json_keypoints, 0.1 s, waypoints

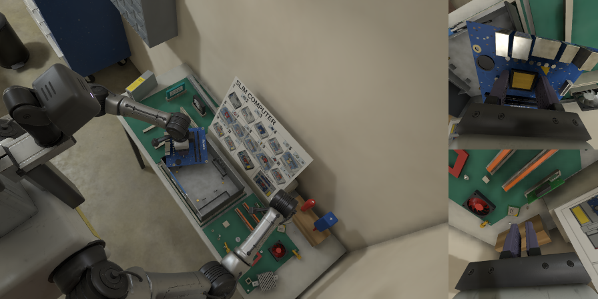R 605 -370 119, 13 -7 -99, 49 87 0, 12. L 507 90 111, 4 -3 -100, 56 83 0, 50. Base. Camera 192 -389 1254, 34 28 -90, 75 -66 8
{"right": {"points": [589.0, -361.2, 237.2, 597.4, -384.0, 118.6, 613.1, -355.7, 118.7]}, "left": {"points": [502.0, 93.5, 230.5, 526.7, 119.0, 110.6, 487.1, 60.9, 110.7]}, "base": [0.0, 0.0, 0.000]}

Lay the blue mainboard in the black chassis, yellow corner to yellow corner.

{"right": {"points": [589.5, -361.6, 236.5, 597.8, -384.1, 117.9, 613.2, -355.7, 118.0]}, "left": {"points": [501.4, 93.5, 228.0, 526.3, 118.8, 108.0, 487.0, 60.4, 108.2]}}
